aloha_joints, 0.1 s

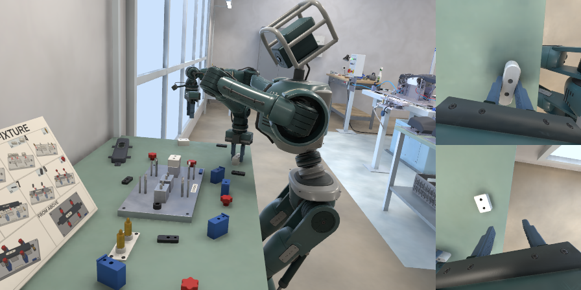R joints 115 67 -113 88 -80 91 -1, 469 -427 139, 0 0 -100, 35 -94 0, 58. L joints 108 -19 -109 103 102 -62 9, 221 -138 20, 0 0 -100, -95 31 0, 26. Torso joints 358. Base. Camera 259 1290 482, 3 -96 -28, -100 -5 7
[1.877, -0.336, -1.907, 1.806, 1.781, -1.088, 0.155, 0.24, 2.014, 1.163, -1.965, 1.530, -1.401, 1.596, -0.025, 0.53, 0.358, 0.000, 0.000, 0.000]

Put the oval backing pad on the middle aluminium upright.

[1.894, -0.320, -1.877, 1.816, 1.800, -1.112, 0.149, 0.00, 2.014, 1.163, -1.964, 1.530, -1.402, 1.596, -0.024, 0.53, 0.358, 0.000, 0.000, 0.000]
